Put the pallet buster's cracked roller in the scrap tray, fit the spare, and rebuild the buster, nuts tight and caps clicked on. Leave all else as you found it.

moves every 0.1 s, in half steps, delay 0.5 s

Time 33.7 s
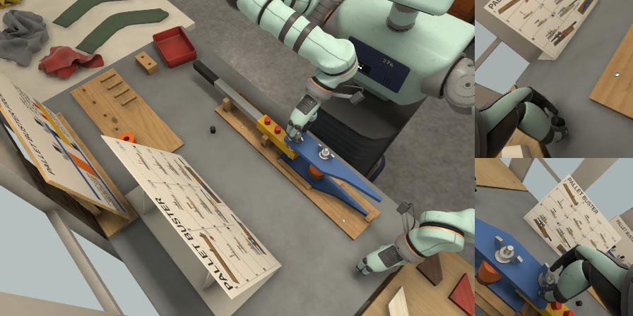C561 R534672361500600500423500436019t513517605i513561606m505536562e499616429 L574703287502600502589497545015t512480604i513441605m506463562e667656313

hold
Rt500504500i500496500
Rt500504500i500496500
Ri500496500
Ri500501500
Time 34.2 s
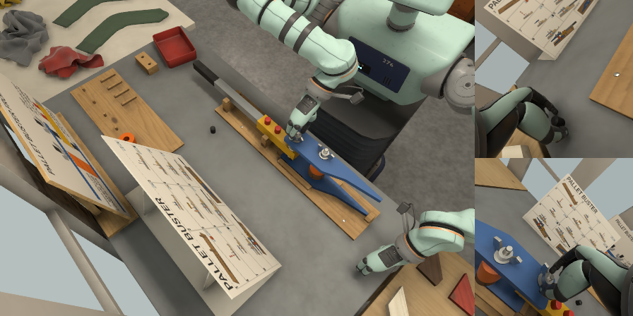C561 R534672361500600500423500436013t513520604i513556605m505536562e499616429 L574703287502600502589497545015t512480604i513441605m506463562e667656313

Rt500503499i501496499m500500499
Rt500507498i501492497m500500498
R500496502t500509497i501489496m500500497
R500490502m500500497
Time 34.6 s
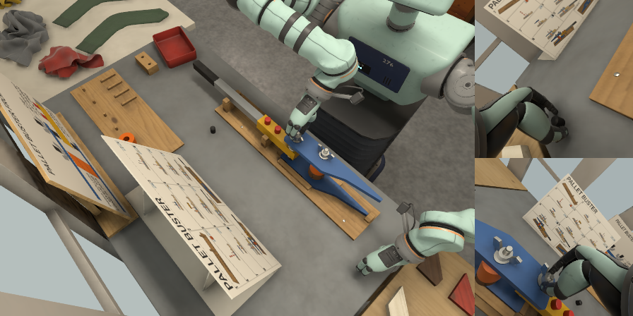C561 R534672361500600500423500436007t513524604i513552606m505536562e499616429 L574703287502600502589497545015t512480604i513441605m506463562e667656313

R501482504t501510497m500500497
R501478504m500500497e498500502
R501476504
R501478504m500500497
R500480502
R500486502
